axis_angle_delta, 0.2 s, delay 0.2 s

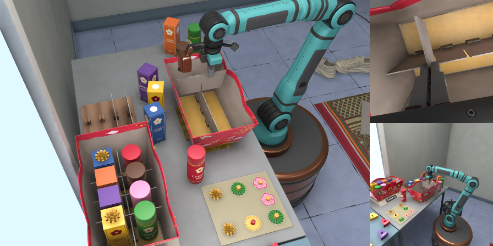R 434 -89 178, 0 0 -100, 34 94 0, 2. Base. Camera 1160 734 1188, -38 -51 -77, -81 59 1

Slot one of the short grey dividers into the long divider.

position: 0.0 0.0 -5.4; rotation: -0.36 -0.93 0.03 0.1; gripper: 0.0
base: 0.0 0.0 0.0
